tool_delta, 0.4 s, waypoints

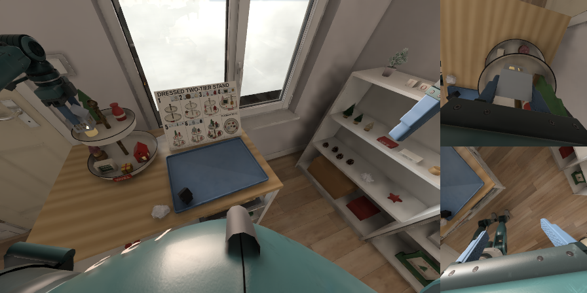R 362 159 181, 0 100 0, 99 0 -11, 110. L -519 306 452, -1 100 0, -33 -1 94, 55. Base. Head 6 46. Camera 583, 0 72 70, 100 0 0

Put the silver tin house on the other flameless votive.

R500500500 L500500533500499500490 E500499
